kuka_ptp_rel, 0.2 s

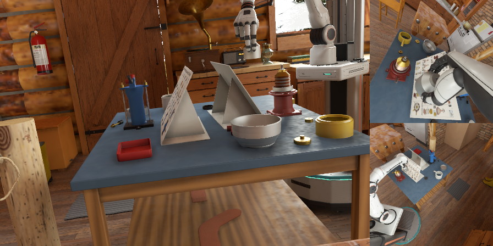R joints 8 17 90 17 58 -77, 696 23 1049, 0 -1 -100, 79 61 -1, 75, tips 22 17 176, 34 112 178, 9 115 178, -15 61 80, -31 60 72. Torso joints 478. Base. Camera 1912 1161 1097, -55 -80 -23, -81 58 -11

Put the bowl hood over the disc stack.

PTP_REL {A1 -2.47, A2 -0.38, A3 0.56, A4 -0.26, A5 -0.99, A6 1.80}
GRIP(59.9)
